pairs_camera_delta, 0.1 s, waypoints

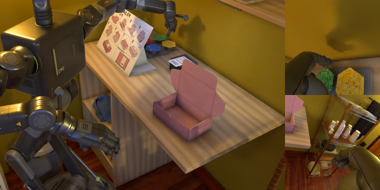R -130 158 915, 14 68 72, 99 -11 -9, 80, tips 15 -1 124, 21 94 126, 4 95 126, -13 95 122, -28 96 107. L 174 -385 1875, -17 76 63, -39 54 -75, 96, tips 15 12 123, 24 -104 125, 6 -106 126, -10 -40 66, -21 -39 60. Base. Camera 1797, 4 -81 -58

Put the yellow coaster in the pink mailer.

R: position x=+0 y=+1 z=+0 rotation rx=+0.1 ry=+0.0 rz=+0.0 grip=+1 thumb thumb_x=+0 thumb_y=+0 thumb_z=+0 index index_x=+0 index_y=+0 index_z=-1 middle middle_x=+0 middle_y=+0 middle_z=+0 ring ring_x=+0 ring_y=+1 ring_z=+0 little little_x=+0 little_y=+1 little_z=+0 | L: position x=-5 y=-7 z=+14 rotation rx=-0.5 ry=-1.5 rz=-1.2 thumb thumb_x=+0 thumb_y=+0 thumb_z=+0 index index_x=+0 index_y=-1 index_z=+0 middle middle_x=+0 middle_y=+0 middle_z=+0 ring ring_x=+0 ring_y=+0 ring_z=+0 little little_x=+0 little_y=+0 little_z=+0 | base forward=+0 left=+0 turn_left=+0.1
